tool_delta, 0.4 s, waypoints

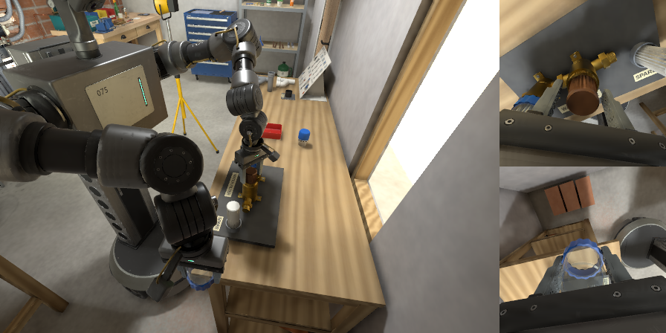R -83 476 201, 0 100 0, -99 0 16, 58. L 24 554 579, 0 100 0, -78 0 -62, 62. Base. Camera 692, 2 66 75, 100 -4 0

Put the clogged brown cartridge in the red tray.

R500500500500500500489 L500500500500500500473 B500500500
